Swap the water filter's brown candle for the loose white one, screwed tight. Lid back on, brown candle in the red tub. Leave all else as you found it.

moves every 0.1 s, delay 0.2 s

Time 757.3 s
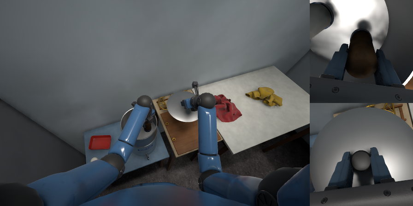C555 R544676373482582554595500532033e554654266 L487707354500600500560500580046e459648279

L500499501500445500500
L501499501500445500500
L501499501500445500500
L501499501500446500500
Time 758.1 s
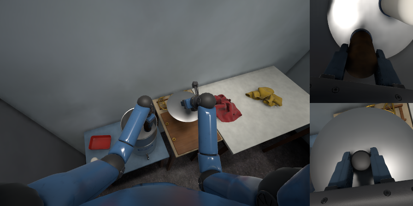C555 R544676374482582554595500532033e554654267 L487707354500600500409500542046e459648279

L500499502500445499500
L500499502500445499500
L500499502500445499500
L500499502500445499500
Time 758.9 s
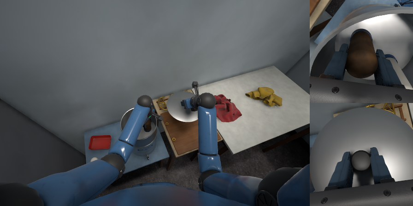C555 R544676374482582554595500532033e554654267 L487707354500600500458500409046e459648280

L499499501500445500500
L499499501500445500500
L499499501500447500510
L499499501500457500508
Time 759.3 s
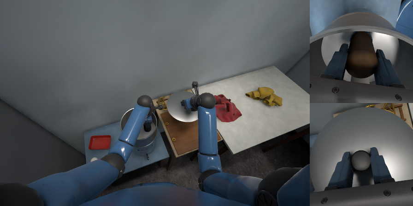C555 R544676373482582554595500532033e554654266 L487706354500600500539500408046e459648279

L499499501500471500500
L499499500500495500500
L500500499500519500500
L500500499500538500500
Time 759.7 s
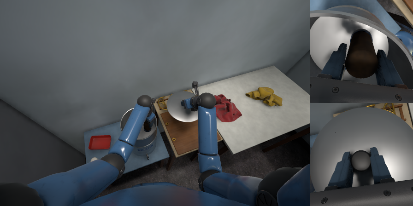C555 R544676373482582554595500532033e554654266 L487706354500600500581500442056e459648279

L500500499500549500500
L500500500500554500500
L500500500500555500500
L500500500500555500500
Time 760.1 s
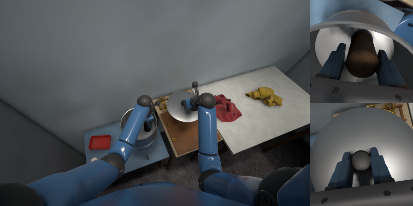C555 R544676373482582554595500532033e554654266 L487706354500600500534500406054e459648279

L500499499500555500500
L500499499500555500500
L500500500500554500500
L500500500500554500500
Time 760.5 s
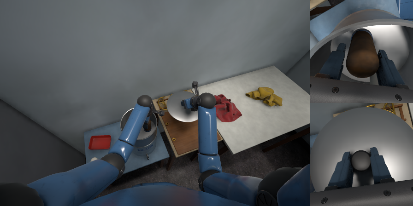C555 R544676373482582554595500532033e554654266 L487706354500600500443500418054e459648279

L500499500500555500500
L500499500500555500500
L500500500500555500500
L499500499500554500500
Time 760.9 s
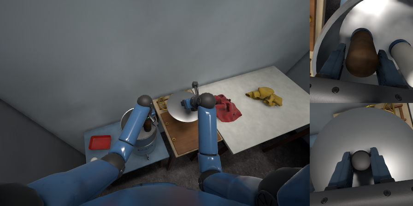C555 R544676373482582554595500532033e554654266 L487706354500600500403500477054e459648280

L499499499500554500500
L500499500500555500500
L500500500500555500500
L500500500500555500500
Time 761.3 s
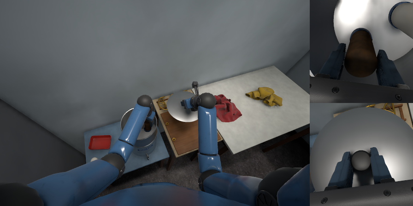C555 R544676373482582554595500532033e554654266 L487706354500600500417500556054e459648280

L500500499500555500500
L500499499501554500500
L500499500501554500500
L500500500500555500500
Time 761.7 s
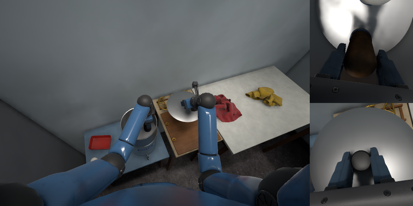C555 R544676373482582554595500532033e554654266 L487706354500600500487500599054e459648279

L500500499500555500500
L500499499500555500500
L500499500500555500500
L500500500500554500500
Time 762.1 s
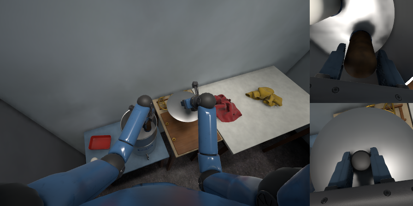C555 R544676373482582554595500532033e554654266 L487706354500600500565500576054e459648279

L500500500500552500482
L500500500500543500500
L500499499500531500500
L500499499500517500500
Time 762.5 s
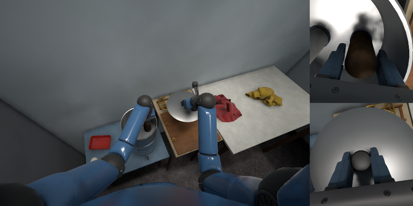C555 R544676373482582554595500532033e554654266 L487707354500600500600500500050e459648280

hold
hold
hold
hold
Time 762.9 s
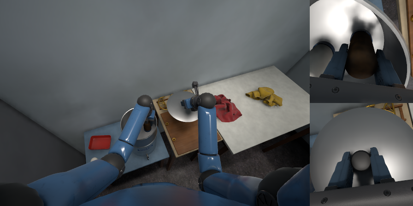C555 R544676373482582554595500532033e554654266 L487707354500600500599500485047e459648279

L500499500500488500500
L500499500500475500500
L500499500500462500500
L500499500500451500500
L500499499500446500500
